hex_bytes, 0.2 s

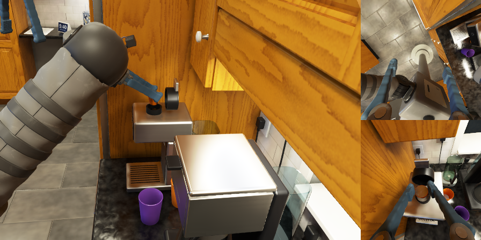R -52 380 827, 75 59 29, 36 0 -93, 35. L -427 236 844, 0 100 0, 88 0 -47, 124. Camera 723, 4 50 87, 100 -8 0

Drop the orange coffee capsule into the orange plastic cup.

7FF84D7F3800800800C2C800800800800800800000
